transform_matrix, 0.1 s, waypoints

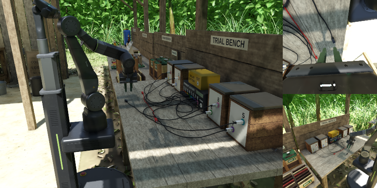R 287 120 97, 2 42 -91, -100 4 -1, 23. Base. Camera 151 -1291 512, 15 94 -30, 99 -17 -3
matrix: -0.033 -0.999 0.023 0.287 -0.908 0.039 0.417 0.120 -0.417 -0.007 -0.909 0.097; gripper: 0.023
base: 0.000 0.000 0.000

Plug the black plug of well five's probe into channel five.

matrix: 0.053 -0.998 -0.020 0.266 -0.902 -0.056 0.427 0.162 -0.428 -0.005 -0.904 0.069
